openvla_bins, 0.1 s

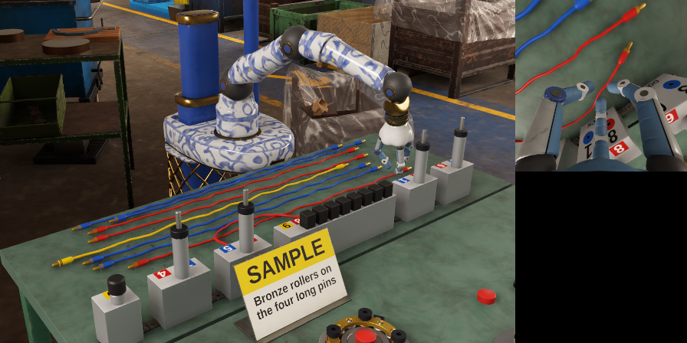R 385 -17 1719, 12 79 60, 90 17 -40, 23, tips 0 -20 147, 17 10 146, -17 10 147. Base. Camera 764, -1 -91 -40

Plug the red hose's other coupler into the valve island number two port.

128 128 128 128 128 128 42 128 128 128 128 128 128 128 128 128 128 134 128
